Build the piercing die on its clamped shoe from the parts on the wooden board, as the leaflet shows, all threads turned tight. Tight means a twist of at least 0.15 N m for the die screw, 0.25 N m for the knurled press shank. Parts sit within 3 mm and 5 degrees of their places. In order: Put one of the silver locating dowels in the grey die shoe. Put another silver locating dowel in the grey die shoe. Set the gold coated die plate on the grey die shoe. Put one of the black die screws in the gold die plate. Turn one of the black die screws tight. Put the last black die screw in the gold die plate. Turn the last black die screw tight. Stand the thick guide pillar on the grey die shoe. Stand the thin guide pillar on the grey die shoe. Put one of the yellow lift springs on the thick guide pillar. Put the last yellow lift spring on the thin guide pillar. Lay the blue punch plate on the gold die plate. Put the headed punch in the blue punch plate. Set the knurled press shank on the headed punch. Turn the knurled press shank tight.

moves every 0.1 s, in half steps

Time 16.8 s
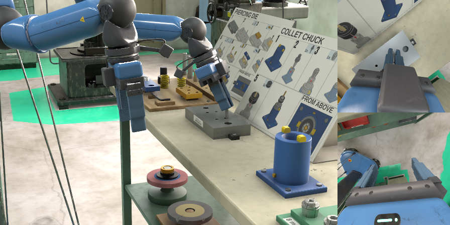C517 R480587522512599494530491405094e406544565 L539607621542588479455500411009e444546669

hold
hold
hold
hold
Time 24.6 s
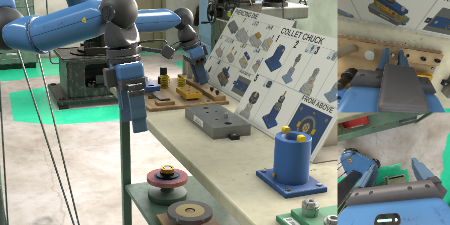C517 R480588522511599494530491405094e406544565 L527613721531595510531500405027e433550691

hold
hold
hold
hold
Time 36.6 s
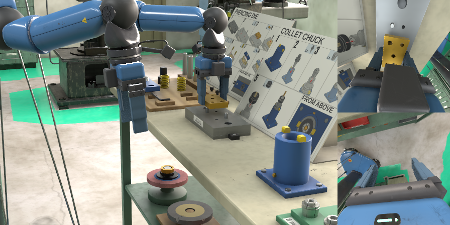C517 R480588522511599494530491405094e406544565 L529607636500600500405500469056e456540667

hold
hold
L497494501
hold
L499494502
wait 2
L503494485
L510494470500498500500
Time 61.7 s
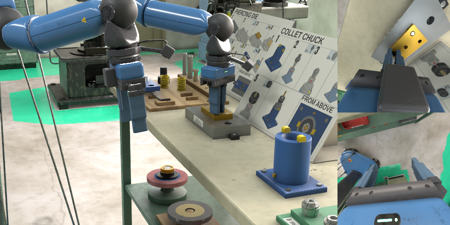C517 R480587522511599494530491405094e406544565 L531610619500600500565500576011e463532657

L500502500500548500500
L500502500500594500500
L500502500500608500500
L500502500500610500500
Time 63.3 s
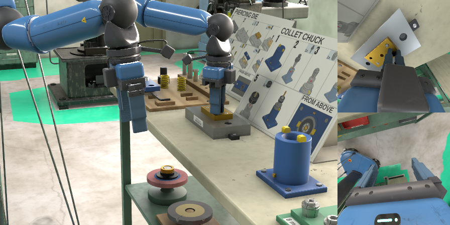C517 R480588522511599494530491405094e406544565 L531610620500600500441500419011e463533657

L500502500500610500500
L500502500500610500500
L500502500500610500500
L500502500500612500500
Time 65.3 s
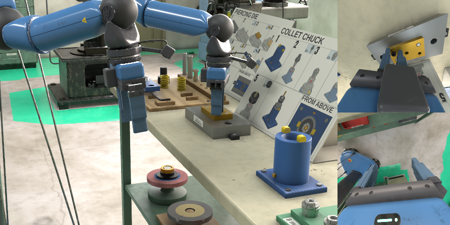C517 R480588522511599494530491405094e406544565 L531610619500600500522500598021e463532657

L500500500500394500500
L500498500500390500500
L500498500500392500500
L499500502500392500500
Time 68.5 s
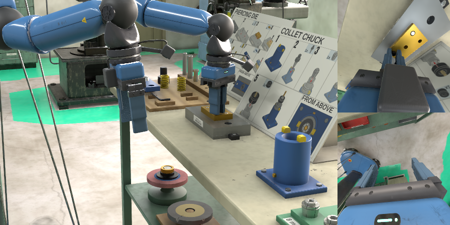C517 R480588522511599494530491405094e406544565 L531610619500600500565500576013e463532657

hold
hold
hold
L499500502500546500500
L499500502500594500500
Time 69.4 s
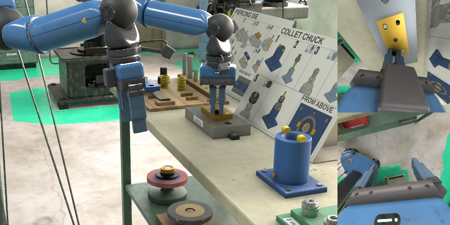C517 R480588522511599494530491405094e406544565 L531610619500600500597500477012e463532657

L502500501500608500500
L502500501500608500500
L502500501500610500500
L502500501500610500500
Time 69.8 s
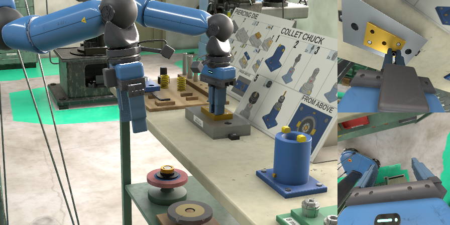C517 R480588522511599494530491405094e406544565 L531610619500600500549500413012e463532657

L502500501500610500500
L502500501500608500500
L502500501500608500500
L502500501500610500500
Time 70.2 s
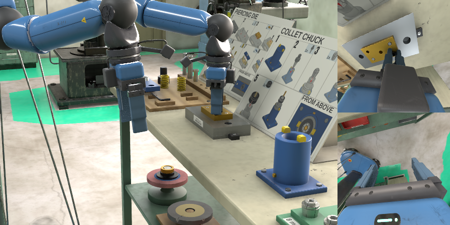C517 R480588522511599494530491405094e406544565 L531610620500600500468500405012e463533657

L503500499499610502500
L503500499499610502500
L503500499498610499500
L503500499498608499500
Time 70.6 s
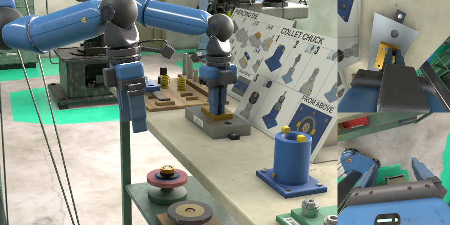C517 R480588522511599494530491405094e406544565 L531610620500600500408500461012e463532657

L501500498500608500500
L501500498500610500500
L501500498498610499500
L501500498498610499500
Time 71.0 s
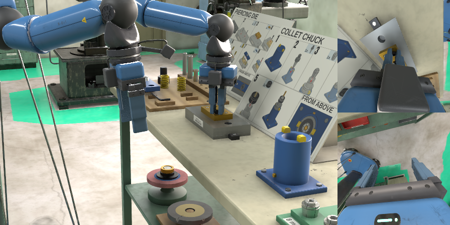C517 R480588522511599494530491405094e406544565 L531610620500600500409500542012e463532657

L500500500500610500500
L500500500500608500500
L500500500500608500500
L500500500500610500500
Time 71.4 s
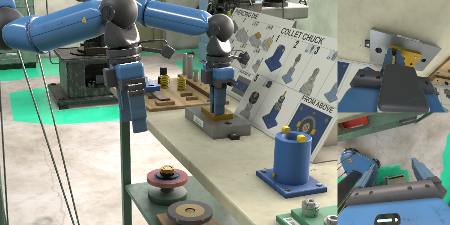C517 R480588522511599494530491405094e406544565 L531610620500600500470500595012e463532657

L500500500500610500500
L500500500500602500510
L500500500500562500509
L500500500500522500500
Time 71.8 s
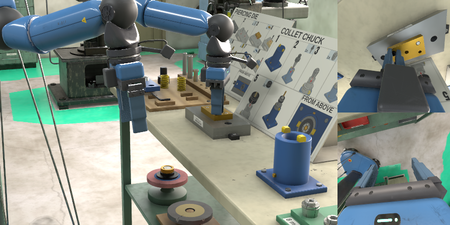C517 R480588522511599494530491405094e406544565 L531610619500600500529500596012e463532657

hold
hold
hold
L500500500500492500500
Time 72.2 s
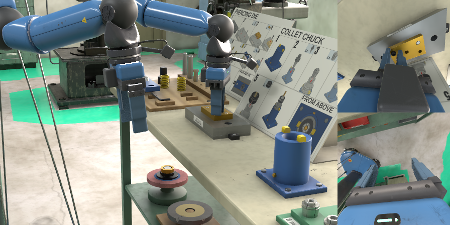C517 R480588522511599494530491405094e406544565 L531610619500600500528500596021e463532657

L499498502500454500500
L499498502500412500500
L498500499500394500500
L498500499500392500500
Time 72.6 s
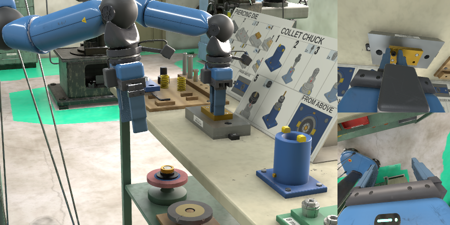C517 R480588522511599494530491405094e406544565 L531610619500600500464500593021e463532657

L500498500500394500500
L500500500500392500500
L500500500500392500500
L500498500500392500500
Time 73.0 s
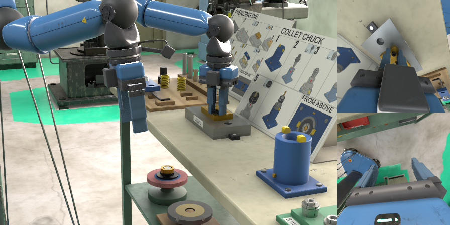C517 R480588522511599494530491405094e406544565 L531610619500600500407500538021e463532657

L500498500500392500500
L499500502500392500500
L499500502500392500500
L500500500500392500500
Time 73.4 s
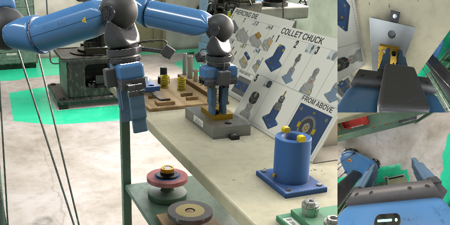C517 R480588522511599494530491405094e406544565 L531610620500600500410500457021e463533657

L500500500500392500500
L500498500500392500500
L498498499500392500500
L498500499500392500500
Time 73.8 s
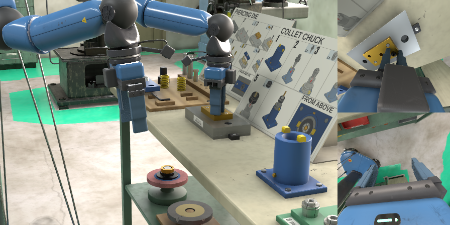C517 R480588522511599494530491405094e406544565 L531610619500600500471500404021e463533657

L499500502500392500500
L499498502500400500500
L500498500500438500500
hold
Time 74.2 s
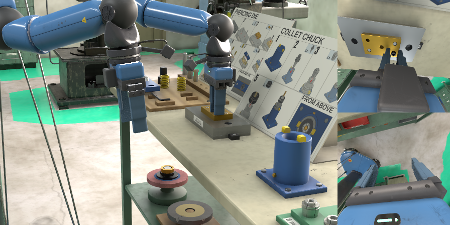C517 R480588522511599494530491405094e406544565 L531610619500600500528500404021e463533657

L500500500
L500500500499500502479
hold
L500498500500500500500
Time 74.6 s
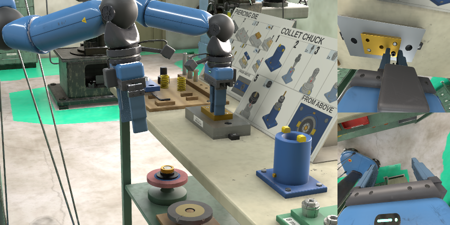C517 R480588522511599494530491405094e406544565 L531610619499600500528500404021e464532657

hold
hold
hold
L500500500500508500500
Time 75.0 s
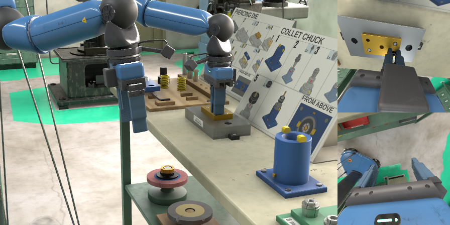C517 R480588522511599494530491405094e406544565 L531610620500600500528500404011e463532657

L500500500500546500500
L500500500500586500500
L500500500500604500500
L500500500500608500500
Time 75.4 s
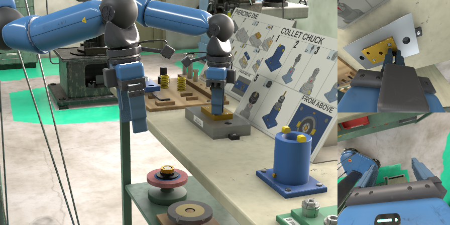C517 R480588522511599494530491405094e406544565 L531610619500600500464500407011e463532657

L500500500498608499500
L499500502498608499500
L499500502500608500500
L499500502500608500500
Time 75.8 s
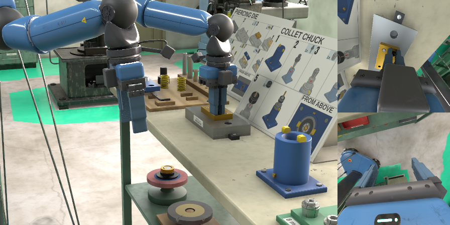C517 R480588522511599494530491405094e406544565 L531610619500600500407500463011e463533657

L499500502500608500500
L499500502500608500500
L502500501500608500500
L502500501500608500500
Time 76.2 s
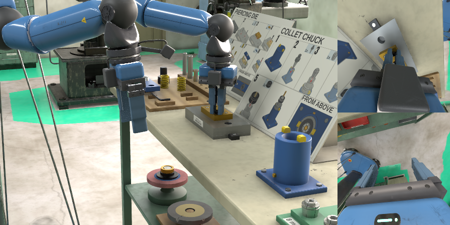C517 R480588522511599494530491405094e406544565 L531610619500600500410500543011e463532657

L502500501500608500500
L502500501500608500500
L502500501500608500500
L502500501498608499500
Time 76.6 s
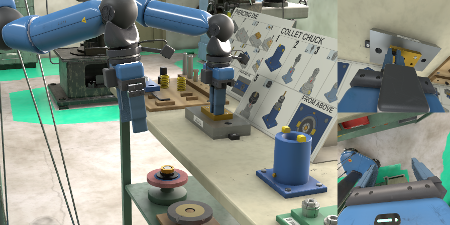C517 R480588522511599494530491405094e406544565 L531610620499600500470500596012e463532657

L500500500498608499500
L500500500500602500500
L497500501500566500500
hold
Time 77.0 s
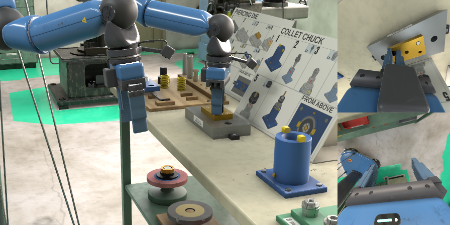C517 R480588522511599494530491405094e406544565 L531610619500600500527500596012e463532657

L499500502
hold
L499500502500500500511
hold
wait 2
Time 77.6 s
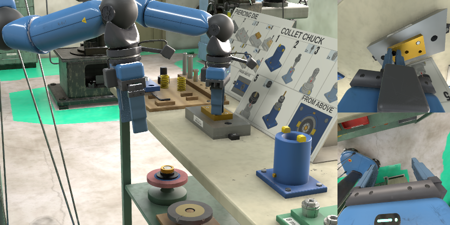C517 R480588522511599494530491405094e406544565 L531610620500600500529500596019e463532657

hold
hold
hold
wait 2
L500478507500488500500
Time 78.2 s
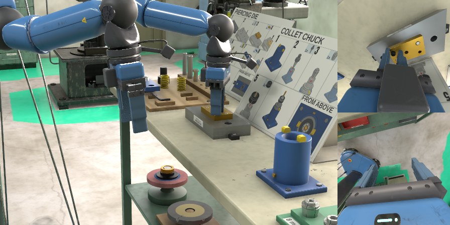C517 R480588522511599494530491405094e406544565 L531610620500600500529500596023e463532657

L500458522500472500507
L500462548500440500500
L501474569500410500500
L500486578502398501500
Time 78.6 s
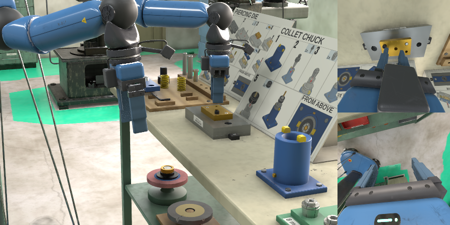C517 R480588522511599495530491405094e406544565 L532603629500600499485501599030e459537663

L500492581502396501500
L500498581500396500500
L501502579500396500500
L501504579502396501500
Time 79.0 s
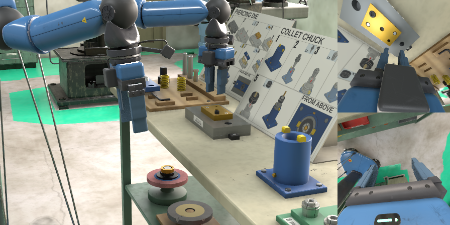C517 R480588522511599495530491405094e406544565 L532602647500600499419501558030e455541671

L501506579502396501500
L501506579500396500500
L501506579500396500500
L501504579502396501500
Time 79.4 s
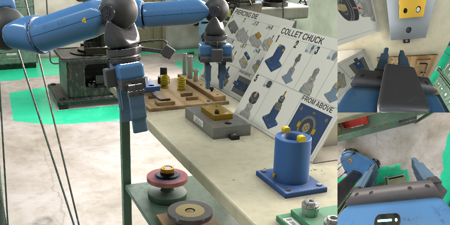C517 R480588522511599495530491405094e406544565 L532603664500600500402500482030e453543678

L502504578502396501500
L501506579500396500500
L501506579500394500500
L500506578500396500500
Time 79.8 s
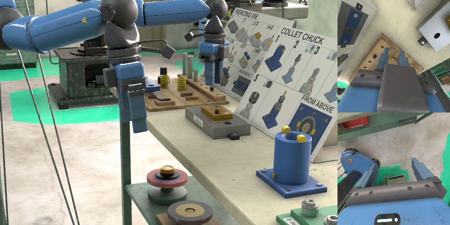C517 R480588522511599495530491405094e406544565 L533605682500600499445499417030e453543684

L501508577503400499500
L502512568502410501500
L502512556500426500500
L499512538501450498500
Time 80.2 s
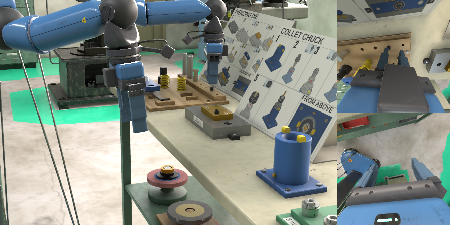C517 R480588522511599494530491405094e406544565 L533607697500600500510500400030e454543689

L500512519500472500500
L500508507500488500500
hold
hold
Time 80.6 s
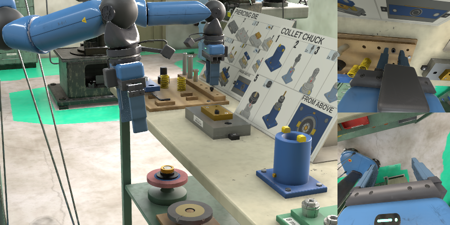C517 R480588522511599494530491405094e406544565 L534609700500600500523500403030e454542690

hold
hold
L497512501
L496524500
L497522501
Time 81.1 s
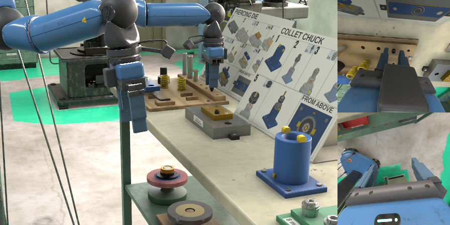C517 R480588522511599494530491405094e406544565 L533612700500600500522500403030e454543690

L500514500
L500508500
hold
hold
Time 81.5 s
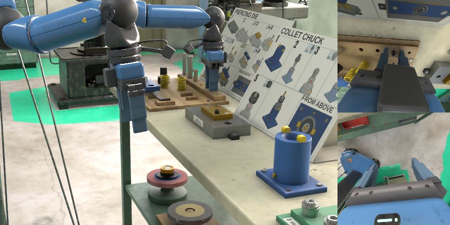C517 R480588522511599494530491405094e406544565 L533614700500600500522500403030e455542690

L500498500502500501470
hold
hold
hold
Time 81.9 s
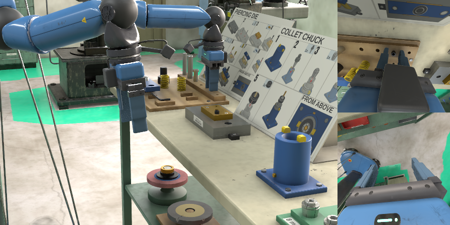C517 R480588522511599494530491405094e406544565 L533614700500600501522501403030e455542690

hold
hold
hold
hold
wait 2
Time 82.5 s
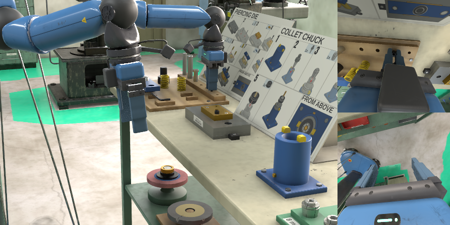C517 R480588522511599494530491405094e406544565 L533614700500600501522501403011e455542690

L500480500
L499462497
L498452484500492500500
L498450466500480500500
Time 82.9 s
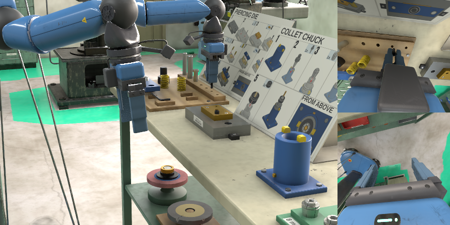C517 R480588522511599494530491405094e406544565 L533606697500600501527501404011e454543689

L499458435500462500500
L499472409500446500500
L501484396499438502500
L500492393497436501500
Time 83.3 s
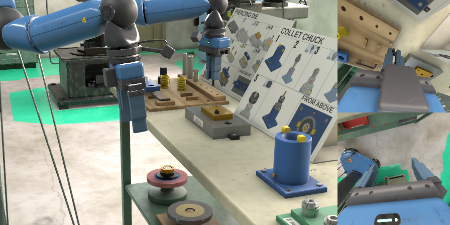C517 R480588522511599494530491405094e406544565 L533600677500600501563501423011e453543683

L500496393498436499500
L499500395498438499500
L499502402498440499500
L499502409498446499500
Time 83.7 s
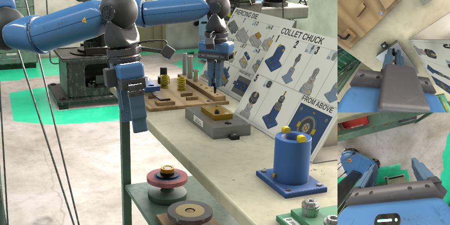C517 R480588522511599494530491405094e406544565 L532600655500600500591500459011e455542675

L499502421500454500500
L500504433500460500500
L499506450498468499500
L499506461498476499500
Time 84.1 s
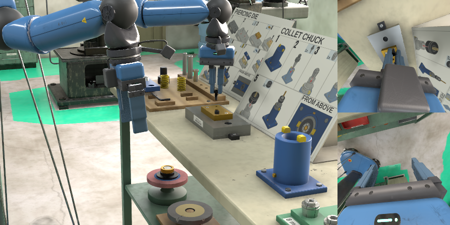C517 R480588522511599494530491405094e406544565 L532601642500600500599500484011e457540669

L500506474500484500500
L500508486500490500500
L499506494
hold
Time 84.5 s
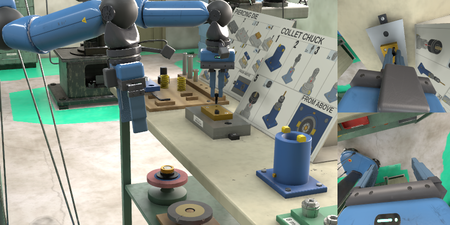C517 R480588522511599494530491405094e406544565 L532603638500600500600500492011e458539667

hold
L500498500
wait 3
L500504500
L500508500499500502500
L500508500
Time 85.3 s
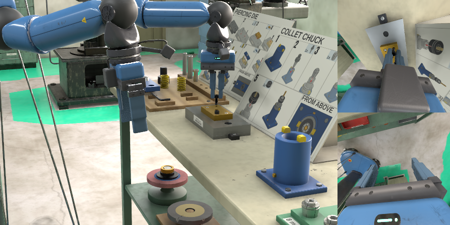C517 R480588522511599494530491405094e406544565 L532604638499600500600501492011e458539667

L500508500
L500508500
L500510500
L500514500
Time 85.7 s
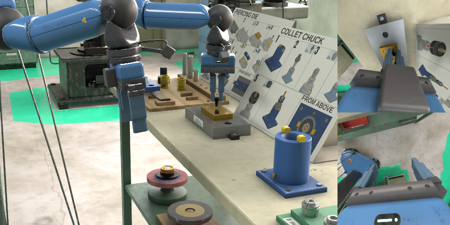C517 R480588522511599494530491405094e406544565 L532606638499600500600501492011e459538667

L500518500
L500514500
L499510502
hold
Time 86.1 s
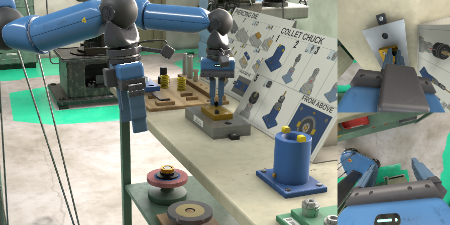C517 R480587522511599494530491405094e406544565 L532609638499600500600501492011e459538667

hold
hold
L500502500498544499500
L500502500498588499500
